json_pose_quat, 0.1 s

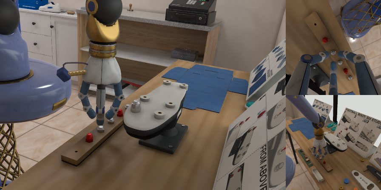R 406 -29 61, -1 0 -100, -50 87 0, 26, tips 0 -20 146, 19 11 146, -19 11 147. Base. Camera 703 -518 356, -34 86 -38, 91 40 8
{"arm": {"position": [0.406, -0.029, 0.061], "rotation": [0.005, 0.258, -0.966, -0.001], "gripper": 0.026, "thumb": [0.000, -0.020, 0.146], "index": [0.019, 0.011, 0.146], "middle": [-0.019, 0.011, 0.147]}, "base": [0.000, 0.000, 0.000]}

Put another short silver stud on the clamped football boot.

{"arm": {"position": [0.407, -0.029, 0.047], "gripper": 0.027, "middle": [-0.019, 0.011, 0.146]}}
